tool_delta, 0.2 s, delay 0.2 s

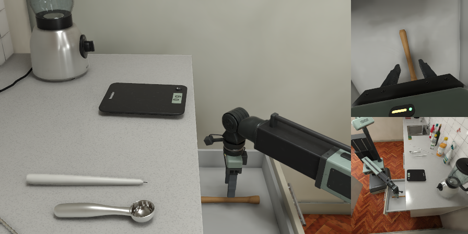R 188 871 1069, 0 100 0, 1 0 100, 60. Camera 1418, 0 49 87, 100 -1 0

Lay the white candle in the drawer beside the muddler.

R500500479
